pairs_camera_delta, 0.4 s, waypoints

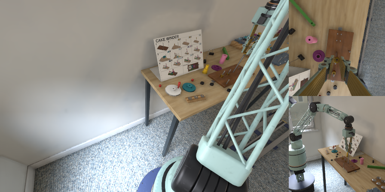R 712 -319 848, 0 68 73, 45 65 -61, 20. Base. Camera 608, 0 -68 -73

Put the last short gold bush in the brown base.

position x=+0 y=+71 z=+76 rotation rx=+0.1 ry=+0.0 rz=-0.1 grip=-10 | base forward=+0 left=+0 turn_left=+0.0
